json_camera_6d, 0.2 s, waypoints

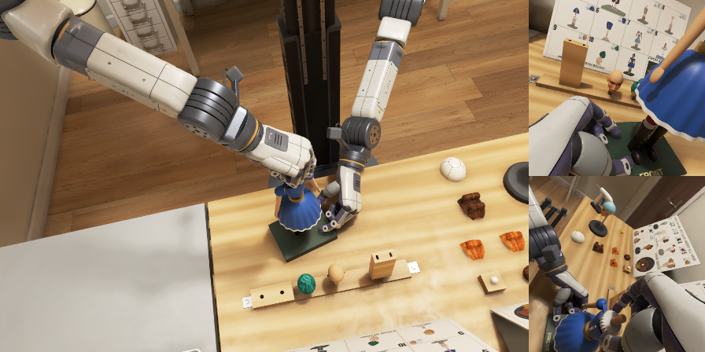R 53 -1 734, 16 55 82, 98 0 -19, 17, tips 16 24 124, 16 68 125, 7 45 62, -10 43 56, -22 41 51. L 123 101 920, -66 65 37, -40 -72 57, 17, tips 16 -24 125, 15 -69 125, 7 -44 75, -10 -40 66, -21 -39 59. Base. Camera 861, -15 -55 -82
{"right": {"position": [0.053, -0.001, 0.734], "rotation": [0.108, -0.832, 0.544, 0.981, 0.002, -0.193], "gripper": 0.017, "thumb": [0.016, 0.024, 0.124], "index": [0.016, 0.068, 0.125], "middle": [0.007, 0.045, 0.062], "ring": [-0.010, 0.043, 0.056], "little": [-0.022, 0.041, 0.051]}, "left": {"position": [0.123, 0.101, 0.920], "rotation": [-0.635, -0.228, -0.738, -0.399, -0.722, 0.566], "gripper": 0.017, "thumb": [0.016, -0.024, 0.125], "index": [0.015, -0.069, 0.125], "middle": [0.007, -0.044, 0.075], "ring": [-0.010, -0.040, 0.066], "little": [-0.021, -0.039, 0.059]}, "base": [0.000, 0.000, 0.000]}

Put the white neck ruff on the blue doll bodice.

{"right": {"position": [0.052, 0.001, 0.734], "rotation": [0.118, -0.834, 0.539, 0.980, 0.010, -0.199], "gripper": 0.002, "thumb": [0.016, 0.034, 0.122], "index": [0.017, 0.057, 0.123], "middle": [0.007, 0.045, 0.063], "ring": [-0.011, 0.043, 0.056], "little": [-0.021, 0.041, 0.052]}, "left": {"position": [0.125, 0.105, 0.928], "rotation": [-0.639, -0.210, -0.740, -0.409, -0.722, 0.559], "gripper": 0.017, "thumb": [0.010, -0.025, 0.124], "index": [0.013, -0.070, 0.125], "middle": [0.007, -0.044, 0.074], "ring": [-0.010, -0.040, 0.066], "little": [-0.021, -0.039, 0.058]}, "base": [0.000, 0.000, 0.000]}
